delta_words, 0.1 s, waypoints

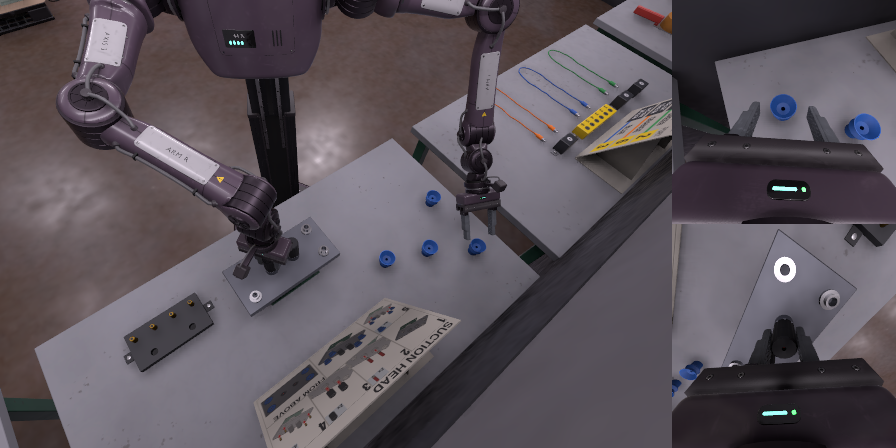R -114 791 319, 0 100 0, -96 0 30, 33. L 469 851 447, 18 65 -74, -97 0 -23, 68. Base. Camera 923, 6 88 48, 100 -6 0

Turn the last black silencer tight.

R right 1 away 1 cw 1 open 13 L away 1 tipaway 0 B500500500
